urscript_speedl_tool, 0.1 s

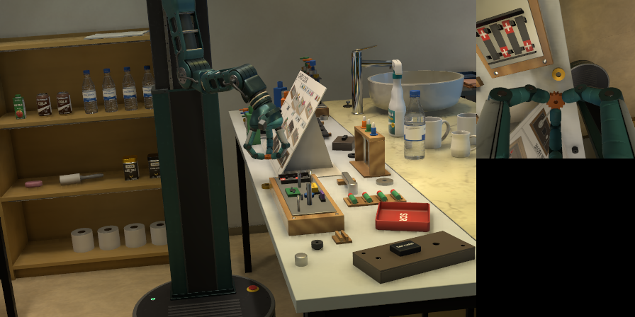R 55 471 1719, 0 100 0, -78 0 63, 23, tips 0 -19 136, 17 10 135, -18 10 135. Base. Camera 1373, -2 26 97, 100 7 0

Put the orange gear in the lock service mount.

speedl(in_tool([0.000, 0.000, 0.000, 0.00, 0.00, 0.00]), a=5)
rq_move(240)
set_thumb([0.000, 0.000, 0.000])
set_index([0.000, 0.000, 0.000])
set_middle([0.000, 0.000, 0.000])
set_base([0.133, 0.000, -0.01])
